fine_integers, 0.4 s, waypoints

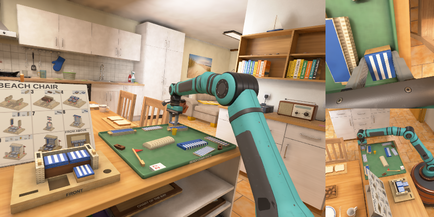R 967 76 832, 0 0 -100, 90 44 0, 45. Base. Camera -127 427 1136, 95 -24 -18, -22 -97 9
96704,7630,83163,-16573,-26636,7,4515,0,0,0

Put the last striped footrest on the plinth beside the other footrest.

95819,8151,86895,-16578,-26655,-17,3527,-3,-92,-2
